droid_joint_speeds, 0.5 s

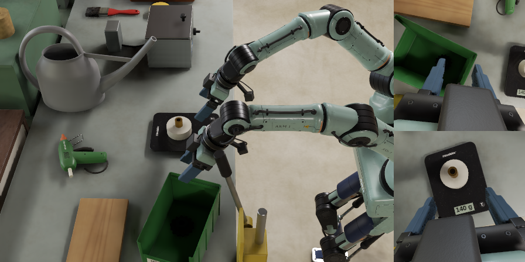R joints -31 37 -4 68 -42 54 45, 553 -24 132, 52 -5 -85, -10 -99 0, 94. L joints -5 31 -8 47 -12 62 -7, 584 285 204, 54 -1 -84, -1 -100 0, 52. Torso joints 296. Camera 499 1141 1262, 4 -68 -73, -100 -4 -2

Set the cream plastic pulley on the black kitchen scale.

[-0.02, -0.07, 0.00, 0.06, -0.01, 0.02, 0.01, 0.00, 0.00, 0.00, 0.00, 0.01, 0.00, 0.00, 0.00, 0.44, 0.000]
